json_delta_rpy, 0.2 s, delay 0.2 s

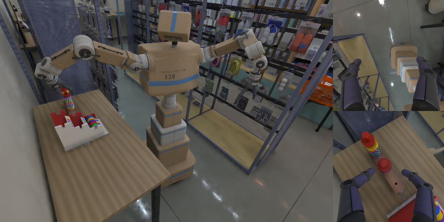R -120 -717 174, -46 20 -86, 40 92 0, 63, tips 0 -41 146, 0 39 146. L 453 280 235, 0 0 -100, 0 -100 0, 126, tips 0 75 146, 0 -74 147. Base. Camera 1016 -545 772, -71 37 -60, 42 90 5

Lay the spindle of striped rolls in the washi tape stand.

{"right": {"position": {"x": 2.9, "y": 0.5, "z": -9.8}, "rotation": {"roll": 0.8, "pitch": 3.6, "yaw": 7.1}}}
